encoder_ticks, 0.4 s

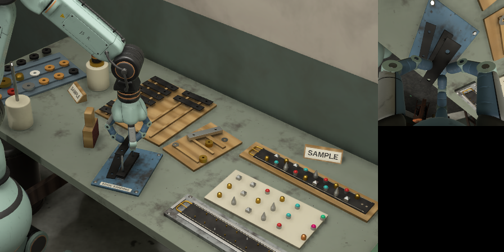R joints 51 4 121 12 49 12, 229 -284 96, 0 1 -100, 34 -94 -1, 25, tips 0 -25 134, 15 11 131, -14 11 131. Torso joints 147. Base. Camera -756 -1236 1133, 65 49 -58, 62 -78 2
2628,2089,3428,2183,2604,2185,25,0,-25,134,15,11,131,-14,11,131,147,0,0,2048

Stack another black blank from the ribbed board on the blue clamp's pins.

2624,2098,3434,2185,2589,2179,10,0,-19,130,15,7,130,-14,8,130,147,0,0,2048
